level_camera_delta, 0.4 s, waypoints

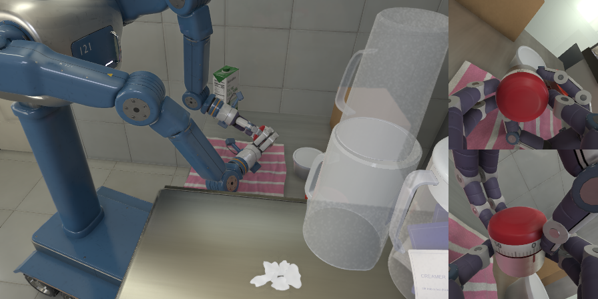R 142 623 858, 61 -4 79, 35 -88 -31, 55, tips 0 -40 145, 12 32 146, -12 32 146. L 117 612 872, 86 43 -27, 2 -57 -82, 53, tips 0 35 145, 12 -35 146, -12 -35 146. Camera 717, 0 61 79, 100 -1 0

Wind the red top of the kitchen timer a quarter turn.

R500499500500500500485t500535490i500471491m500473492 L499500501511505497485t500465487i500529492m500528493
